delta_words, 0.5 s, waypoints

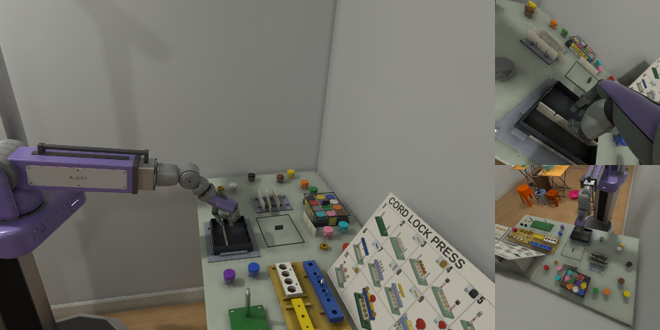R -63 674 953, 2 100 0, 98 -2 19, 13, tips 15 34 122, 23 61 123, 6 62 123, -8 30 74, -18 32 66. Base. Camera 1539, 1 43 90, 100 -1 0

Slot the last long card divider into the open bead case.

R right 108 up 13 away 162 cw 4 tipleft 1 open 1t500500500i500501500m500500500r500501503l500501504
